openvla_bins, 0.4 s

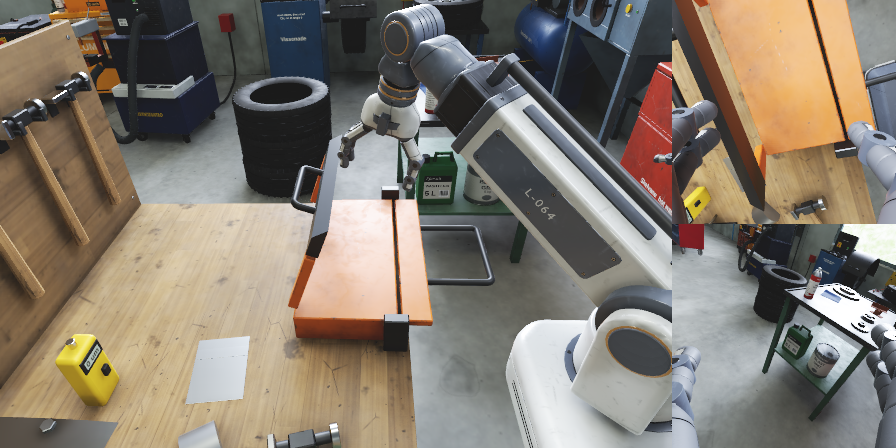R 782 -194 983, -53 -30 79, 72 -65 24, 126, tips 0 -75 146, 12 74 147, -12 74 147. L 73 -96 762, -12 66 74, 88 42 -23, 100, tips 0 59 145, 12 -58 147, -12 -58 147. Camera 685, -5 -80 -60

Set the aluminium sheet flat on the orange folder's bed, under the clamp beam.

128 128 128 128 128 128 255 128 128 128 128 128 128 128 128 128 77 169 88 124 101 111 202 128 128 128 128 128 128 128 128 128
